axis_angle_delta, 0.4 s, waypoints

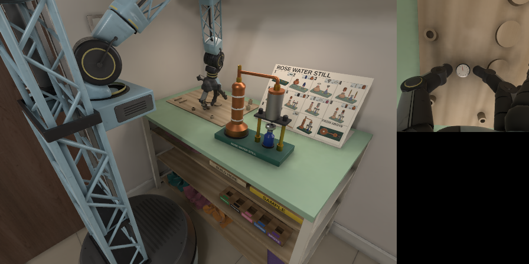R 645 45 791, 3 18 -98, 100 0 3, 41, tips 0 -33 176, 30 124 157, 0 31 178, -30 124 157. Base. Camera -203 -708 1285, 60 61 -52, 69 -73 -5

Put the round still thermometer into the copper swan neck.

position: 0.0 0.0 -0.1; rotation: -0.20 -0.95 -0.25 0.1; gripper: 2.9; thumb: 0.0 0.8 0.0; index: 0.0 0.0 0.0; middle: 0.0 -0.8 0.0; ring: 0.0 -0.1 0.1
base: 0.0 0.0 0.0
